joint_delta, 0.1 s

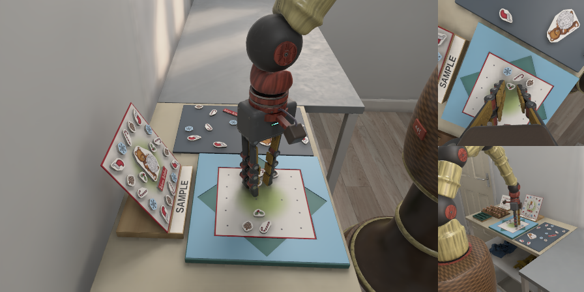R joints -22 34 33 78 1 35 79, 610 236 35, 0 0 -100, -84 -54 0, 29. Torso joints 250. Camera 655 709 495, 6 -78 -63, -100 -8 0

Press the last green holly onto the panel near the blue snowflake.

R501500494495500512500500
